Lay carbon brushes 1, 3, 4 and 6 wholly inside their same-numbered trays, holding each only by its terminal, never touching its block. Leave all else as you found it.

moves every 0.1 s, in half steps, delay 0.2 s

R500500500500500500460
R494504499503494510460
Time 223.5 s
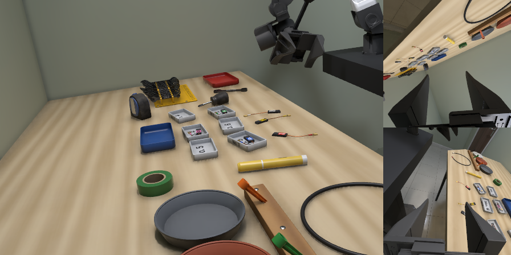C519 R570544502501542409401486493075 L581540403414546522466481408075

R486512498508486527460
R474518495512472549466
R458522492518458572500
R447526483521444592500
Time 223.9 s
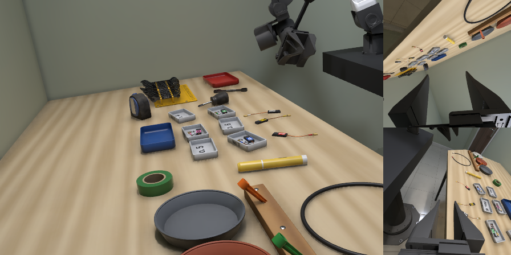C519 R569544502501542409403480490013 L581540403414546522466481408075

R437528478524436606500
R428528472523430614500
R417530468522426617500
R411534463521422618500
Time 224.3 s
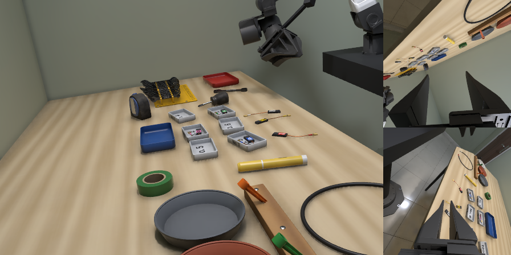C519 R560544499503550413425444465013 L581540403414546522466481408075

R407538458521420618500
R406542451520418616500
R404544445520418616500
R400546436518418615500
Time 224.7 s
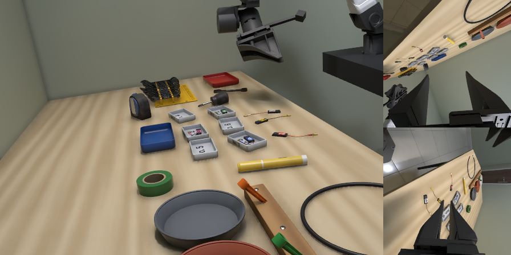C519 R547545491503557418479420443013 L581540403414546522466481408075

R396548429518416615500
R392552417517414613500
R391554402517414613500
R391560392516412612500
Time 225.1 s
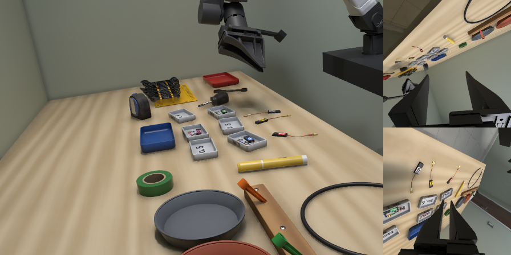C519 R534549480502563422541429443013 L581540403414546522466481408075

R395564384515412610500
R400568375515412607500
R411570369513414604500
R431570372513422591500
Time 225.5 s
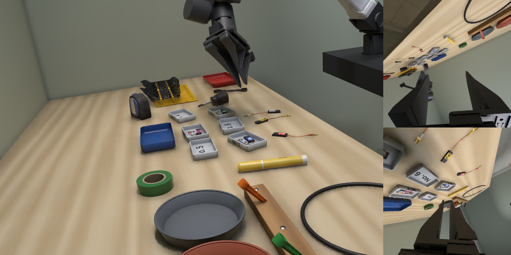C519 R521554462500566425587463468013 L581540403414546522466481408075

R452572383510434575500
R473572410510450555500
R489572443510468533500
R496568475509482515500
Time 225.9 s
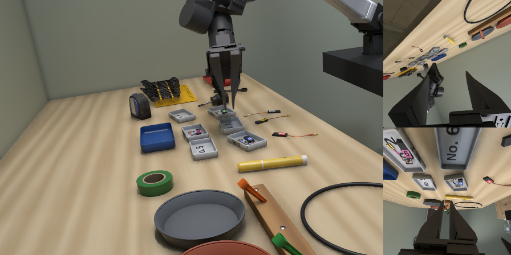C519 R514561443500568427600499500013 L581540403414546522466481408075

R497558492
R495534504505498504500
R495504506502500503500
R495492506501502502500
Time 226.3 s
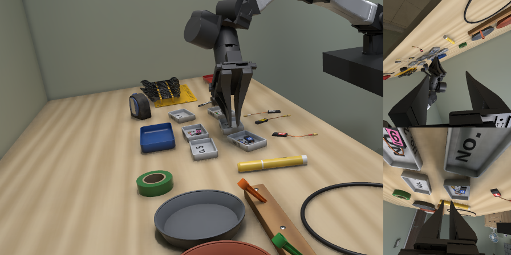C519 R515567440502570428600504507013 L581540403414546522466481408075

R495492506
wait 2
R506520501503498498500
R513544497506494495500
R518556497
R519562498508492494500
R520564502508492494500
R517560502508490497500
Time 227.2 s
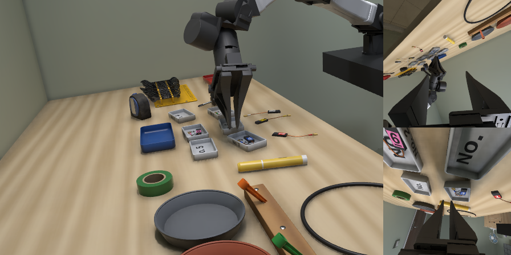C519 R516569439503570429600503508013 L581540403414546522466481408075

R514554502504488499500
R514550502506488501500
R517556502
R519562505506492495500
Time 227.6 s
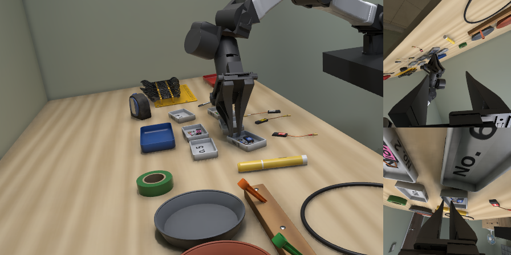C519 R516573440505571430599504511013 L581540403414546522466481408075

R522566506
R522564506
R511532504505496496500
R501498502500498500500
R498492501498500501500
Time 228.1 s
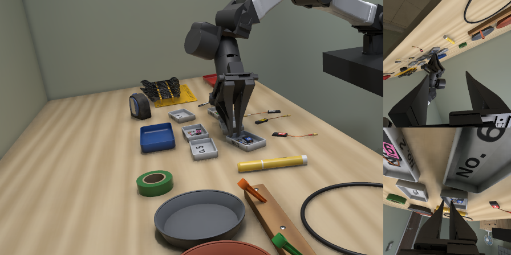C519 R516572440504571430599506512013 L581540403414546522466481408075

R500490500
R500492500
hold
R500490497
R501468492497504500500
R503446485496508498500
R502438483493510498500
R502438486
R503456490496506501500
R502476496497502500500
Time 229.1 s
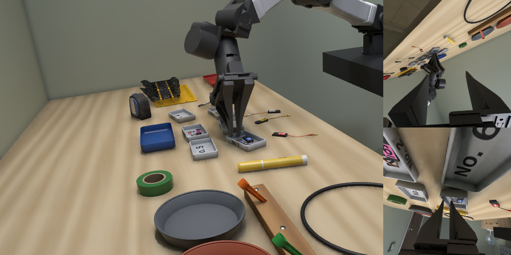C519 R516571440504571429600503509013 L581540403414546522466481408075

R503488498
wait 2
R505490491500496503500
R509496485499492506500
R514518489501490504500
R518542491504488502500
R519554495506486501500
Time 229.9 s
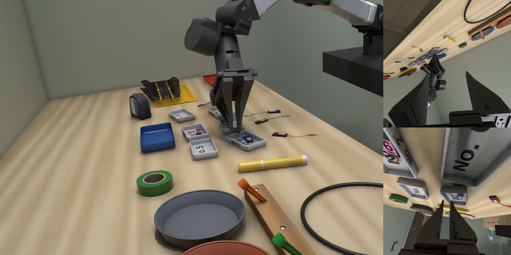C519 R516570440504570429600503509013 L581540403414546522466481408075

R519560498506486501500
R517564502
R515562503
R514554502505494496500
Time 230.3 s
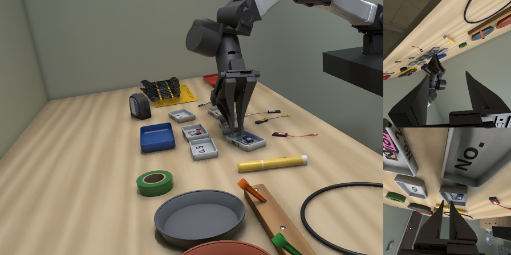C519 R517573439506571430599505513013 L581540403414546522466481408075

hold
R503512500500498500500
R492478496496500505500
R490470497
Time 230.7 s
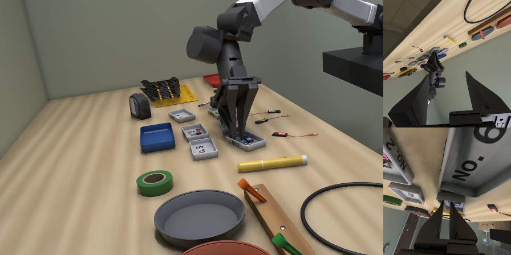C519 R517574439506571430599505514013 L581540403414546522466481408075

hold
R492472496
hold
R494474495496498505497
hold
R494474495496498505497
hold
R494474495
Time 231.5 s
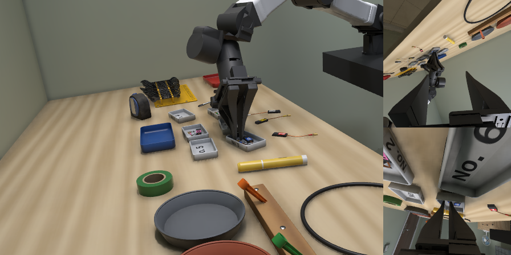C519 R517574439506571430599505514006 L581540403414546522466481408075

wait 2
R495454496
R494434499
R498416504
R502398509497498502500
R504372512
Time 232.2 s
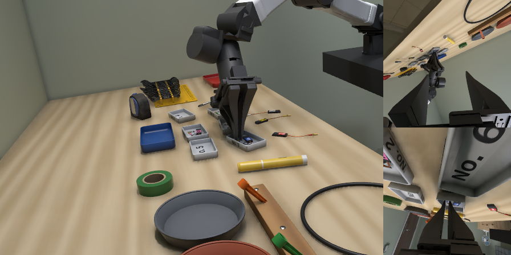C519 R517574440507572431599504514006 L581540403414546522466481408075

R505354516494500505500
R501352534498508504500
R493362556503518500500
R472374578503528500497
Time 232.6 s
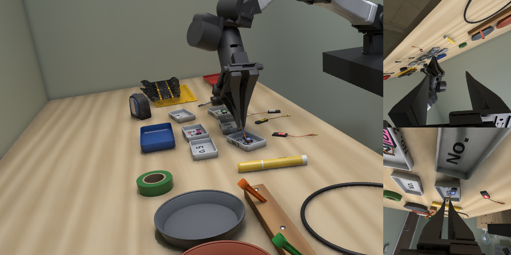C519 R519563442507572431599504514004 L581540403414546522466481408075

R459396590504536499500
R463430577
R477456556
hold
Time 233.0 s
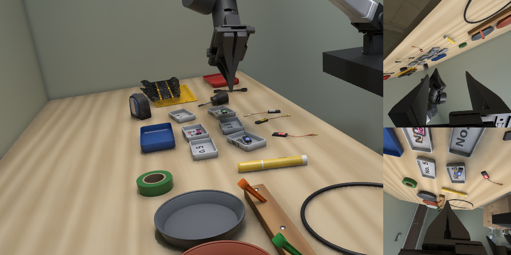C519 R513548450498571430600506503000 L581540403414546522466481408075

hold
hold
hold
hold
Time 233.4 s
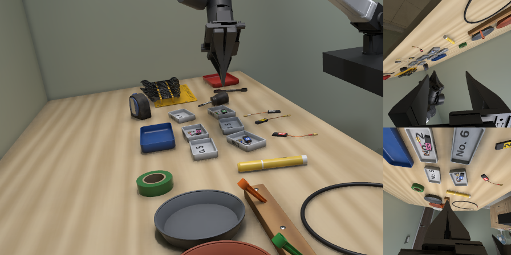C519 R513548453497572431600504500000 L581540403414546522466481408075

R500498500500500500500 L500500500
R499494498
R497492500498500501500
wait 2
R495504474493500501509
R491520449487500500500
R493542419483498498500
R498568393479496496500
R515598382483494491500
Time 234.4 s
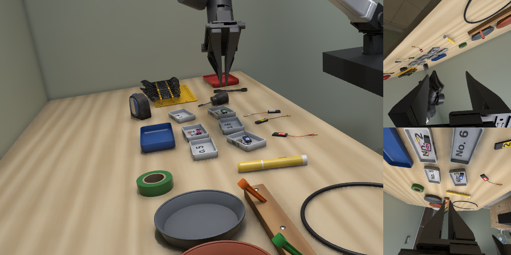C519 R513548452497572430600504499008 L581540403414546522466481408075

R532618391486492485500
R535612417492494483500
R527592446495496486500
R512560470495498491500
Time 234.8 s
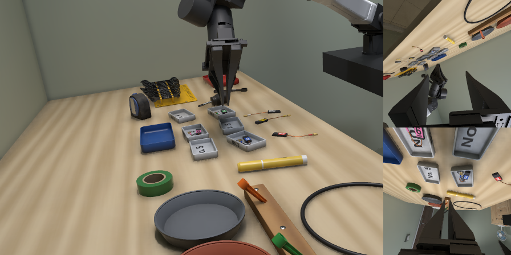C519 R515561439501568427600500502008 L581540403414546522466481408075

R502530483496500495500
R494502492496500501500
R492488499
R491486502
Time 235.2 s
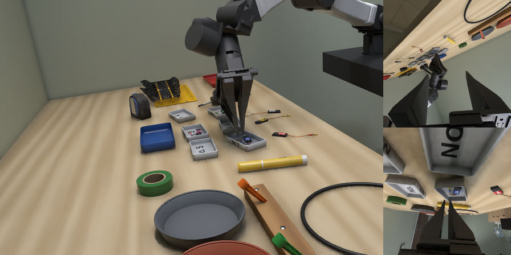C519 R518570436506569428600494503008 L581540403414546522466481408075

hold
R496488498497500502500
hold
R496488498
R496492498
R496516505496492501500
R497540512494486499500
R498548517494484499500
R499550518
R501530514498492497500
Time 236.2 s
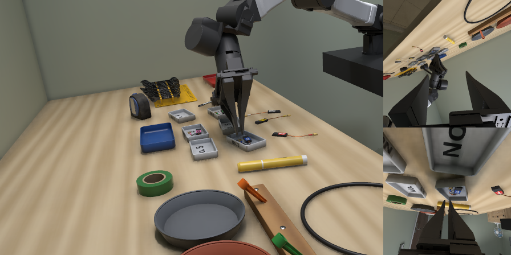C519 R517570436506568427600496505008 L581540403414546522466481408075

R502502503497496500500
R506496498
hold
hold
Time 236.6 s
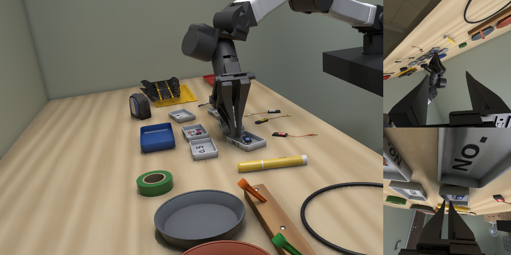C519 R516572437507567426600498508008 L581540403414546522466481408075

R509496498499504493500
R513500500499510486500
R518522504504512479500
R523542507506514475500
R525548509
R521544507505508481500
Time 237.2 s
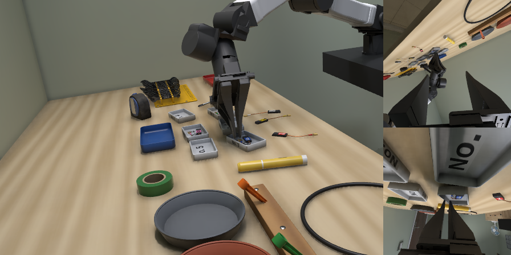C519 R517572437507567426600494504008 L581540403414546522466481408075

R515528506503504488500
R507506502499500496500
R506500501
hold
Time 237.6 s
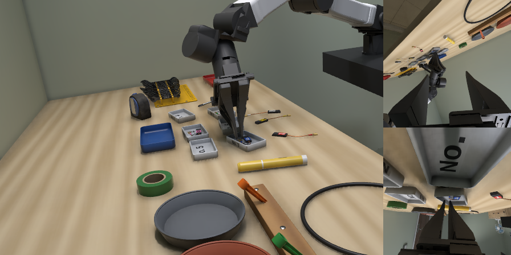C519 R518573437508567427600490502008 L581540403414546522466481408075

hold
R505498496497492502500
R504496495495488506500
R502494493493486508500
hold
R503496498497494502500
R502498499498498501500
hold
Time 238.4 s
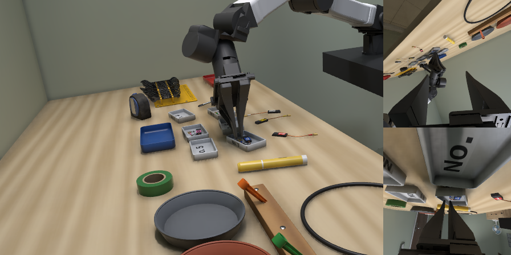C519 R517572437508567426600493505008 L581540403414546522466481408075

hold
R508524504502500496500
R515546509505500491500
R516556511
R516558511507500489500
R516564511
R516558511
R506520505502500496500
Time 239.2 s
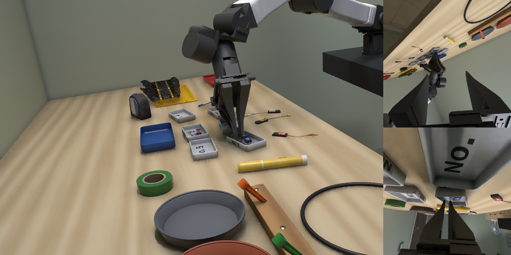C519 R518574437509567427600493505008 L581540403414546522466481408075

R499488498498500501500
R498482497497500502500
R499482498
hold
R499484498
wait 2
R500492500500496503497
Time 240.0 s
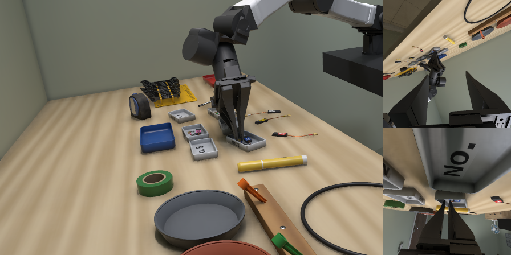C519 R517574437509567426600493505008 L581540403414546522466481408075

R498500501499494506500
R497500500499490508506
R497500500500490510500
R497500500500490510500
R497500500
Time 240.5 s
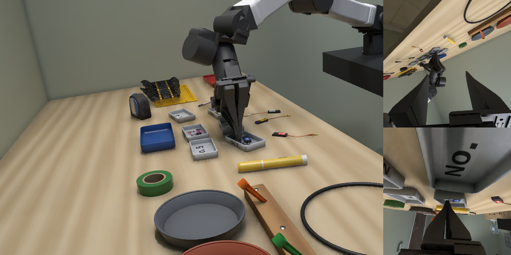C519 R517574437509567426600495507002 L581540403414546522466481408075

hold
R500500500501498502500
hold
hold
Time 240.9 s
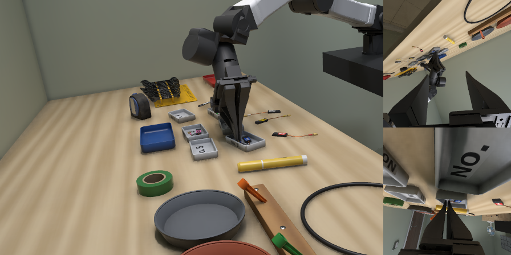C519 R517574437509567426599498510002 L581540403414546522466481408075

R493470498498500507500
R488446494495500509500
R489440493493502508500
R489438493495506504500
R492440493496508501500
R495448494496508498506
R498470497499506498500
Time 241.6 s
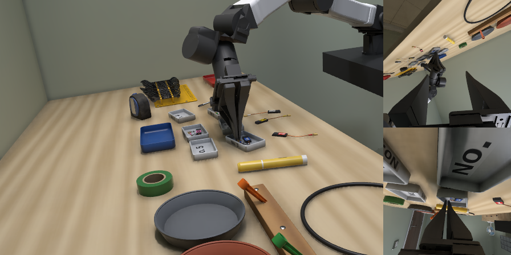C519 R517572437508566426600498509002 L581540403414546522466481408075

R499488498499504498500
R500492500500502500500
hold
R499492498
hold
R497492500
hold
R497492500500502500500
R500492500501506494500
R503496500501508492500
R510518503505510486500
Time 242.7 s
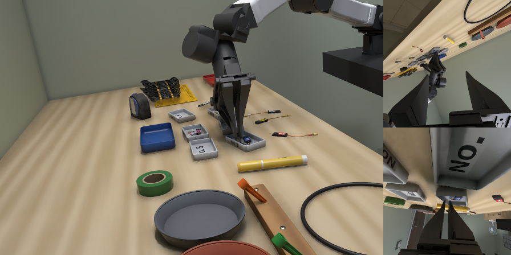C519 R517572437508566426600496507007 L581540403414546522466481408075

R515542506506508485500
R516550508506506485500
R517554509507504487500
R516558511507504487500
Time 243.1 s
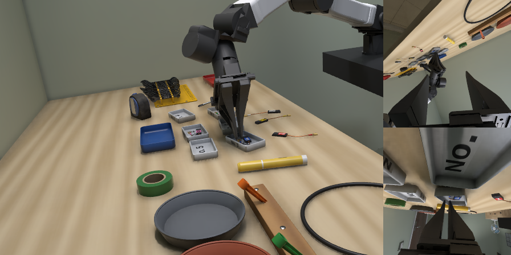C519 R518573437509566426600493505007 L581540403414546522466481408075

hold
R502516506502502496500
R493482501498500504500
R492476499
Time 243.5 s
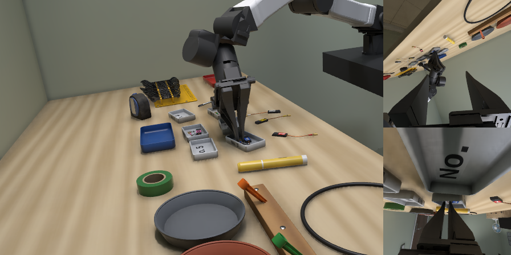C519 R518574437509567426600491504007 L581540403414546522466481408075

R492476499
hold
R493478498498498504500
R493478498
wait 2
R496486501500498503497
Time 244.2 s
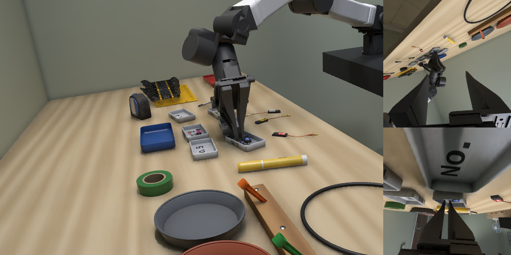C519 R517573437509567426600492504007 L581540403414546522466481408075

hold
hold
hold
hold
